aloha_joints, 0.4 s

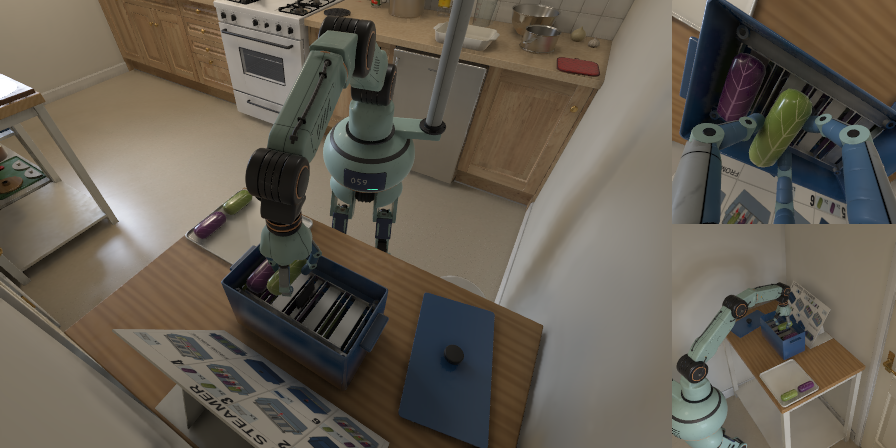R joints 9 45 56 -1 74 -75, 630 -107 182, -2 -3 -100, 41 91 -3, 47, tips 0 -33 147, 25 17 146, -26 16 146. Torso joints 303. Base. Camera 1013 41 750, -68 -10 -72, -15 99 0
[0.158, 0.791, 0.974, -0.015, 1.289, -1.303, 0.33, 0.000, -0.033, 0.147, 0.025, 0.017, 0.146, -0.026, 0.016, 0.146, 0.303, 0.000, 0.000, 0.000]

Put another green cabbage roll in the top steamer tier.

[0.156, 0.822, 1.031, -0.016, 1.199, -1.306, 0.22, 0.000, -0.029, 0.145, 0.023, 0.014, 0.145, -0.025, 0.014, 0.145, 0.303, 0.000, 0.000, 0.000]
